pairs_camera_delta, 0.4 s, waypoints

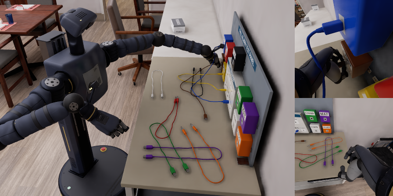R -113 124 1087, 30 46 84, 85 28 -45, 14, tips 18 26 107, 18 67 108, 6 43 75, -10 40 67, -21 39 59. L 499 -222 1852, 53 73 43, -16 58 -80, 7, tips 16 -33 106, 18 -65 109, 6 -45 63, -10 -43 56, -22 -42 51. Base. Camera 941, -4 -82 -57

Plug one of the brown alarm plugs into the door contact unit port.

R: position x=+0 y=+0 z=+0 grip=+1 thumb thumb_x=+0 thumb_y=+0 thumb_z=+0 index index_x=+0 index_y=+0 index_z=+0 middle middle_x=+0 middle_y=+0 middle_z=+0 ring ring_x=+0 ring_y=+0 ring_z=+0 little little_x=+0 little_y=+0 little_z=+0 | L: position x=-30 y=-1 z=+5 rotation rx=+0.0 ry=-1.1 rz=-0.8 thumb thumb_x=+0 thumb_y=-1 thumb_z=+0 index index_x=+0 index_y=+1 index_z=+0 ring ring_x=+0 ring_y=+1 ring_z=+1 little little_x=+0 little_y=+0 little_z=+0 | base forward=+0 left=+0 turn_left=+0.0
